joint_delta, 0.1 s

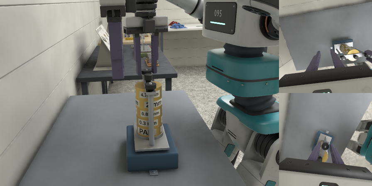R joints 116 5 -100 86 -64 85 -15, 413 44 260, 1 0 -100, -100 -5 -1, 40. L joints 109 38 -87 72 100 -108 -155, 534 269 327, 0 0 -100, -18 -98 0, 44. Torso joints 361. Base. Camera 612 837 473, -20 -92 -34, -97 23 -4

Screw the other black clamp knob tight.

R471505533501469525259500 B500500500
